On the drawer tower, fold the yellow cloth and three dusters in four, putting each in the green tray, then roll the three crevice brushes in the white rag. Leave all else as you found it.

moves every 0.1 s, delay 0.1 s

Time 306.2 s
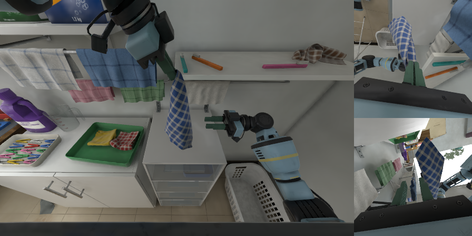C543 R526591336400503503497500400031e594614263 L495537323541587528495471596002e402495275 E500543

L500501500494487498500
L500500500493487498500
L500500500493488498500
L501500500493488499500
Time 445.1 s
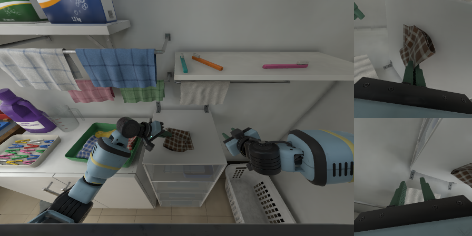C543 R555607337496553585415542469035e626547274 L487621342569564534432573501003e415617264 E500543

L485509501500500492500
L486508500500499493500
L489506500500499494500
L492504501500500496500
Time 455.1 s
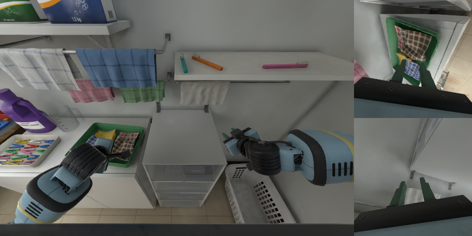C543 R555607337496553585415543469035e626547274 L425617318476577560482557420034e388615241 E500543

L514488511498507502500
L513489512498506502500
L511491510499505502500
L509494508499504501500e503495514
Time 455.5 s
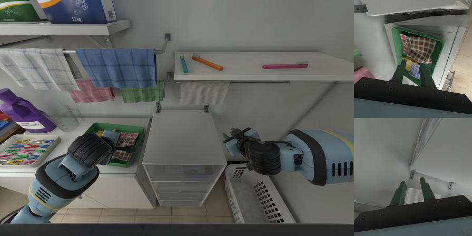C543 R555607337496553585415543469035e626547274 L431612323479577559472553420034e392613250 E500543

L505497505
hold
hold
hold
R501500501500499501500 L502499501501502501500
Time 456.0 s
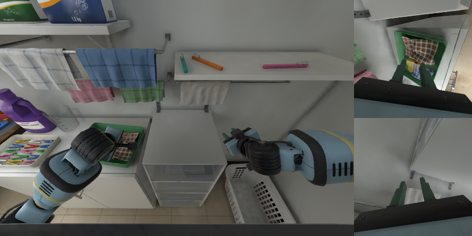C543 R555607337496553585415543469035e626547274 L432611324480578559470553421034e393612254 E500543

R502499502500498502500 L505497502503504502500
R503499503501498503500 L508495503505507504500
R503499504501497503500 L509494504506508505500
R503499505501496504500 L511494505506510505500
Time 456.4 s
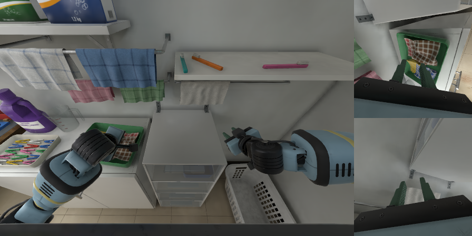C543 R556607338493553585414540468035e628547272 L434609325481575564463555425034e392611254 E500543

R504498506501495505500 L511494506506510505500
R504498505501495505500 L512494506507510505500
R504497506501495505500 L513493507507511505500
R504498506501496504500 L512494507507511506500
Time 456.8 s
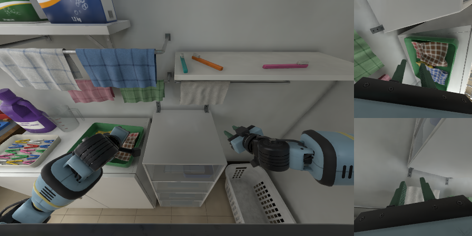C543 R557606340484551585414535462035e631547266 L439607328485567573449558436034e391610255 E500543

R504498506501496504500 L512494507507511506500
R504498507501495505500 L513495507507511505500
R504498507502495505500 L513495507507510505500e493494501
R504499506501496505500 L513496507507510505500
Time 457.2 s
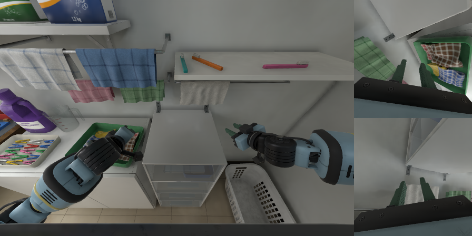C543 R559605343475548584415530457035e634548262 L445604331493558581435558452034e389609255 E500543

R504498506501496504500 L512496508507511505500
R504498507501495504500 L513496508507511505500
R504498507501495505500 L513496508507511506500
R504498508501495505500 L513497509507510506500
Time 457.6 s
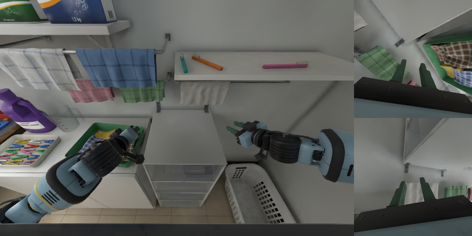C543 R560605346466545583416525452035e636549258 L450602334502549587424557469034e387607255 E500543

R504498507501496505500 L513498509507510505500
R504497507502496504500 L513498508507511505500
R504497507502495504500 L512497508507511505500
R504498508501495505500 L513497508507511505500
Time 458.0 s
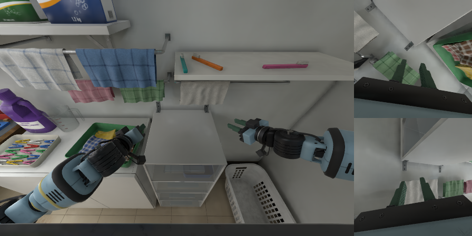C543 R562604349458541581418520447035e637550256 L456601338511541591416552487034e385605255 E500543

R505498508501496505500 L513498509507510505500
R505497508501496505500 L513498510507510506500e495493505
R505497508501495504500 L513498510507511506500
R504497508501495504500 L513498510507511505500
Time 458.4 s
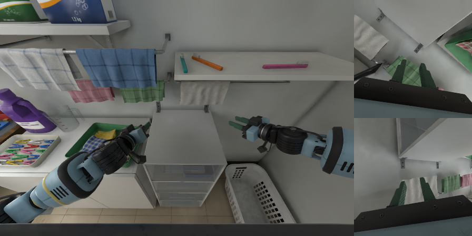C543 R564603352450536578420515442035e638553255 L461600342522533592411545506034e384603257 E500543

R504498509501496505500 L513499510506511505500
R503498509501496505500 L514498510507511505500
R503498509501495504500 L514498511507510505500
R503498509502495504500 L515498512507510505500
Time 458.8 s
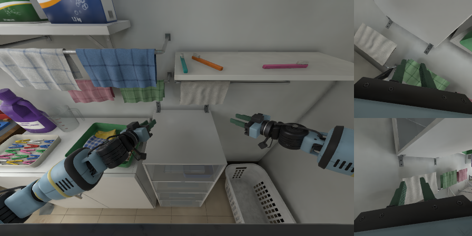C543 R566602356442532575423511437035e637558254 L467600346535526590410536525034e383600259 E500543

R504498510502496505500 L515498513507511506500
R503499511501496505500e495520502 L516499514507511506500
R502498511501496505500 L516499514506511505500
R501499511501496504500 L517500515506510505500
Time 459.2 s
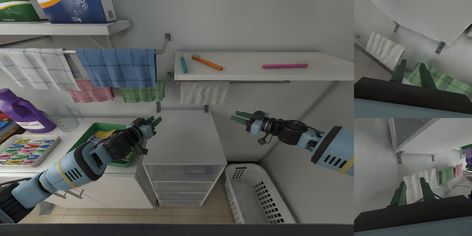C543 R567601361435526572427507432035e636566255 L474599352547520586413525542034e384598264 E500543

R500498512501496504500 L518499517506509505500
R498498514501496504500 L520501519506509504500
R497498515501497504500 L520502521505508504500
R495499516501497503500 L522503524505508504500
